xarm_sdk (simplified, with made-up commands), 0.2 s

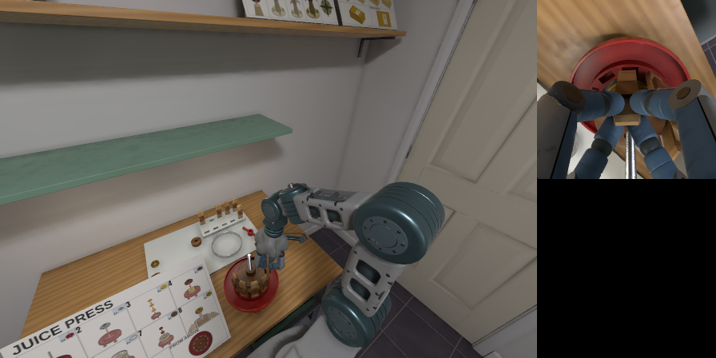R 351 -106 168, 7 8 -99, -17 98 7, 12, tips 0 -16 156, 18 0 156, 0 15 157, -17 0 157. Base. Camera 14 114 781, 69 -46 -55, -55 -83 0
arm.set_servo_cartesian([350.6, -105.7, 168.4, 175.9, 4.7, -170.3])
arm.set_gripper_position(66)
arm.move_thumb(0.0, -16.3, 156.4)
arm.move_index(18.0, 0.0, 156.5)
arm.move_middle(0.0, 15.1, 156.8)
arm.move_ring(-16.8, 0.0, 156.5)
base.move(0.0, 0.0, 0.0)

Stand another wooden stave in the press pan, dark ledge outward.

arm.set_servo_cartesian([347.7, -102.7, 167.3, 175.6, 4.5, -170.2])
arm.set_gripper_position(0)
arm.move_thumb(0.0, -5.2, 151.1)
arm.move_index(-1.0, -1.0, 145.5)
arm.move_middle(0.0, -4.1, 145.3)
arm.move_ring(2.2, -1.0, 146.5)
